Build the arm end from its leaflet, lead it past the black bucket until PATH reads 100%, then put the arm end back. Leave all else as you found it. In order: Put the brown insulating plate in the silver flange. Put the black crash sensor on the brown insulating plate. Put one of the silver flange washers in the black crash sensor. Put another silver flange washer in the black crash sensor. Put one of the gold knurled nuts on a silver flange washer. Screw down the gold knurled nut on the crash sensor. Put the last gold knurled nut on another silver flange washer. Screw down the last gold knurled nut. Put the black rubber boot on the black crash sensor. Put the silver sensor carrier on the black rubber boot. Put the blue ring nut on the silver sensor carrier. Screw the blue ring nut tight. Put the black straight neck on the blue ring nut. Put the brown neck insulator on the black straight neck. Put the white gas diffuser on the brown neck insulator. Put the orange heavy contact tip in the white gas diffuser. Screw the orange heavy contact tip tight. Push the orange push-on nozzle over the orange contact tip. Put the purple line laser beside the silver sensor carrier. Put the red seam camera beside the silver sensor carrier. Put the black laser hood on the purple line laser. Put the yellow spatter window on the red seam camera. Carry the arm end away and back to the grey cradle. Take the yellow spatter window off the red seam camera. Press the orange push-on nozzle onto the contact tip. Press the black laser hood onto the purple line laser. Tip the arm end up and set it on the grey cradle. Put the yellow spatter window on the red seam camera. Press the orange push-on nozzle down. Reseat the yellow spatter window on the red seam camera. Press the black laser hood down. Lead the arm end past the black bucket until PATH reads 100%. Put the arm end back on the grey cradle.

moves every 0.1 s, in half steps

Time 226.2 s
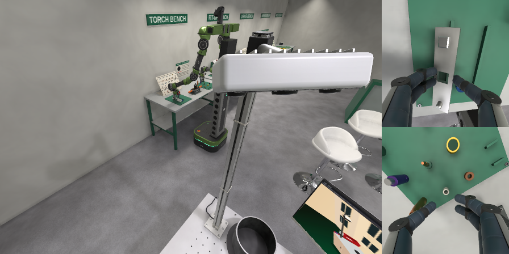C536 R545742925500600500538500408034t500474645i512526646m488525647e600665839 L452754778509599514565484574028t500521643i512476646m488476646e512662748

L508476537511556540500
L512470550515568545500
L519466557516574547500
L523462562517576546500
L529460567517576546500
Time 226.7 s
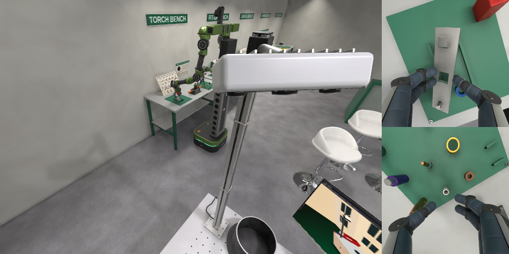C536 R546742925500600500538500408034t500474645i512526646m488525647e600665839 L454749787489597523592501540028t500521643i512476646m488476646e523664748

L534458570518576544500
L541458575519578543500
L547456576519580540500
L553456578520580538500
L560456578518580537500
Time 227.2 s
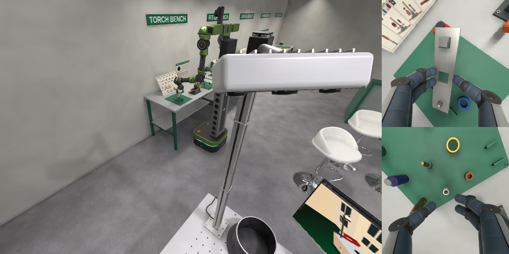C536 R546742925500600500538500408034t500474645i512526646m488525647e600665839 L461741801480588543596526492028t500521643i512476646m488476646e532665747

L565456579519582535500
L571456581518582534500
L575456578519584533500
L580458577517584531500
L584460575517584531500
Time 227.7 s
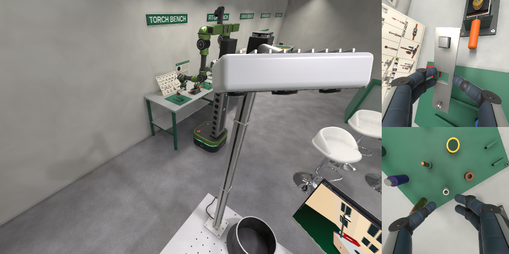C536 R546742925500600500538500408034t500474645i512526646m488525647e600665839 L474733817490578562571549449028t500521643i512476646m488476646e538665744

L586462572516584530500t500485495m500515495
L587466570517584529500
L588468566515586527500
L589470564515586527500
L588472559513586526500
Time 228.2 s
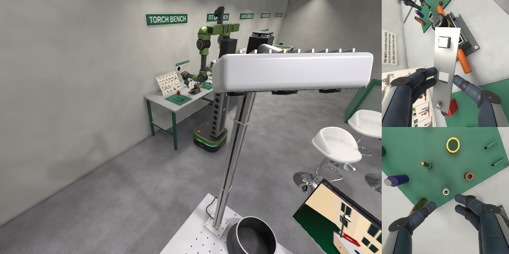C536 R546742925500600500538500408034t500474645i512526646m488525647e600665839 L491726831513572569524565428028t500521643i512476646m488476646e539665743

L588474556512586525500
L585476549512586525500
L585480547510586524500
L580482543509588526500
L575484540507588525500
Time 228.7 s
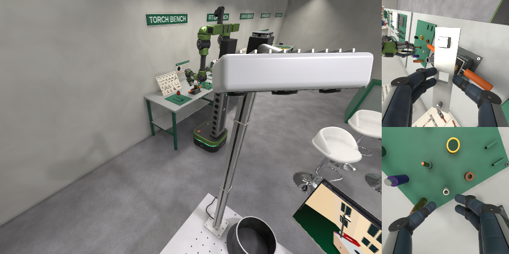C536 R546742925500600500538500408034t500474645i512526646m488525647e600665839 L508722841538571559472570434028t500521643i512476646m488476646e536665746

L570488536507588525500
L565490533505586525500
L557492530505586525500
L551492528505586525500
L546494525503586524500
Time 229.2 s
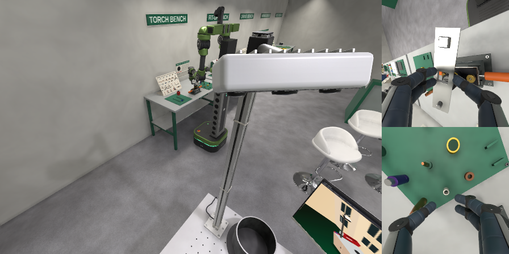C536 R546742925500600500538500408034t500474645i512526646m488525647e600665839 L520721847553577535431563465028t500521643i512476646m488476646e533665753

L539494525502588526500
L532494524501586527500
L526494525501586527500
L519494525499586529500
L515494525499586529500
